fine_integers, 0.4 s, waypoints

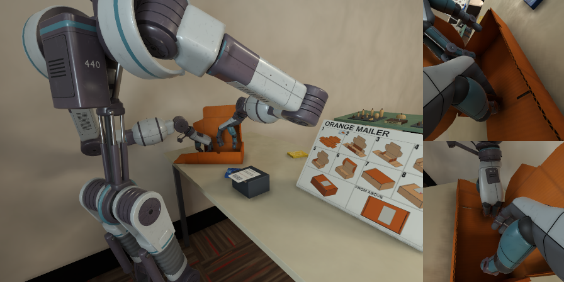R 616 -43 93, 0 1 -100, 18 98 1, 72, tips 22 12 154, 30 105 155, 6 105 155. L 602 106 23, 34 17 -92, -47 88 -1, 0, tips 20 -47 152, 26 -64 152, 6 -63 154. Base. Camera -433 -581 481, 82 50 -29, 50 -86 -9
61595,-4291,9346,-2834,-31238,-180,7243,2154,1203,15356,2991,10459,15463,630,10513,15458,60244,10558,2311,-6673,26723,1178,0,2035,-4652,15190,2559,-6355,15244,630,-6286,15389,0,0,0

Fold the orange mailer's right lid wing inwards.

62081,-4105,3511,-2720,-31256,-25,7376,2169,1098,15354,2991,10514,15462,625,10508,15452,60323,10947,401,-6658,26839,1334,53,2496,-7432,14048,2842,-4804,14578,682,-5347,14901,-3,-5,-2
